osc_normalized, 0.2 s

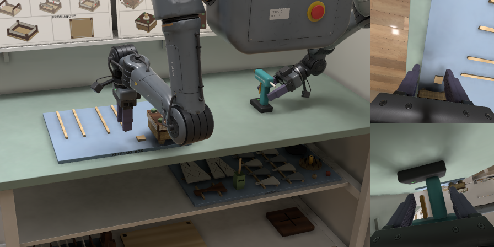R 465 -271 844, 1 89 -45, -100 3 5, 70. L 307 296 877, 1 0 -100, 100 0 1, 50. Base. Camera -1166 676 1630, 83 -33 -44, -35 -94 4

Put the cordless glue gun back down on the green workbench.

[-0.005, -0.187, 0.105, 0.000, 0.000, 0.000, -0.50, 0.000, 0.000, 0.000, 0.000, 0.000, 0.000, -0.07, 0.000, 0.000, 0.000]
